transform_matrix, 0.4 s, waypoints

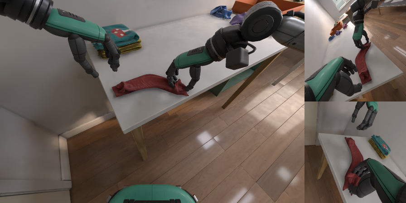R 512 -96 821, -1 0 -100, 45 89 -1, 36, tips 15 21 125, 21 72 126, 4 72 125, -13 73 122, -27 75 109. L 492 130 902, 0 -2 -100, -55 83 -1, 37, tips 15 -21 125, 21 -72 125, 4 -73 125, -12 -73 122, -28 -75 109. Base. Head 0 32. Camera 245 0 1088, 60 0 -80, 0 -100 0
right matrix: -0.893 0.450 -0.011 0.512 0.450 0.893 -0.004 -0.096 0.008 -0.008 -1.000 0.821; gripper: 0.036; thumb: 0.015 0.021 0.125; index: 0.021 0.072 0.126; middle: 0.004 0.072 0.125; ring: -0.013 0.073 0.122; little: -0.027 0.075 0.109
left matrix: -0.834 -0.552 -0.002 0.492 -0.551 0.834 -0.015 0.130 0.010 -0.012 -1.000 0.902; gripper: 0.037; thumb: 0.015 -0.021 0.125; index: 0.021 -0.072 0.125; middle: 0.004 -0.073 0.125; ring: -0.012 -0.073 0.122; little: -0.028 -0.075 0.109
base: 0.000 0.000 0.000
head: -0.001 0.559

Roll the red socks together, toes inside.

right matrix: -0.887 0.462 -0.010 0.512 0.462 0.887 -0.003 -0.096 0.008 -0.007 -1.000 0.815; gripper: 0.037; ring: -0.012 0.072 0.122
left matrix: -0.837 -0.546 0.010 0.492 -0.547 0.837 -0.008 0.130 -0.004 -0.013 -1.000 0.901; thumb: 0.015 -0.020 0.124; ring: -0.012 -0.072 0.122
head: 0.007 0.558
